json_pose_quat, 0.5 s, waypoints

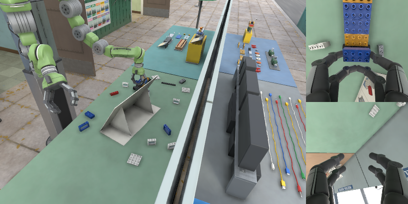R 563 -500 357, 63 -39 -67, 73 59 34, 60, tips 18 -38 146, 18 38 147, -18 38 147, -18 -38 147. L 591 203 81, -1 1 -100, 100 1 -1, 56, tips 18 35 146, 18 -38 146, -18 -5 139, -18 5 139. Base. Camera 1110 -963 880, -25 75 -61, 94 35 5
{"right": {"position": [0.563, -0.500, 0.357], "rotation": [0.406, 0.454, 0.793, -0.016], "gripper": 0.060, "thumb": [0.018, -0.038, 0.146], "index": [0.018, 0.038, 0.147], "middle": [-0.018, 0.038, 0.147], "ring": [-0.018, -0.038, 0.147]}, "left": {"position": [0.591, 0.203, 0.081], "rotation": [0.005, -0.702, -0.712, 0.001], "gripper": 0.056, "thumb": [0.018, 0.035, 0.146], "index": [0.018, -0.038, 0.146], "middle": [-0.018, -0.005, 0.139], "ring": [-0.018, 0.005, 0.139]}, "base": [0.000, 0.000, 0.000]}

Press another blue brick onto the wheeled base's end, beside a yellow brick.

{"right": {"thumb": [0.018, -0.038, 0.147]}, "left": {"position": [0.590, 0.203, 0.057], "rotation": [-0.001, -0.702, -0.712, 0.004], "gripper": 0.042, "thumb": [0.018, -0.005, 0.131], "index": [0.018, 0.018, 0.121], "middle": [-0.018, 0.015, 0.127], "ring": [-0.018, -0.016, 0.127]}}
